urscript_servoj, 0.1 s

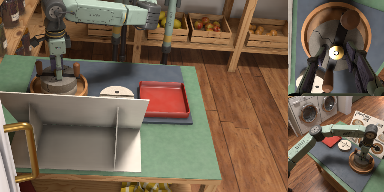R joints -15 106 82 71 78 102 5, 782 -224 119, 0 0 -100, -89 -45 0, 46. Torso joints 520. Camera 1773 158 886, -77 -5 -64, -14 99 10
servoj([-0.2606, 1.8431, 1.4299, 1.2353, 1.3547, 1.7886, 0.0890])
rq_move(157)
set_torso([0.520])

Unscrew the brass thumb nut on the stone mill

rq_move(212)
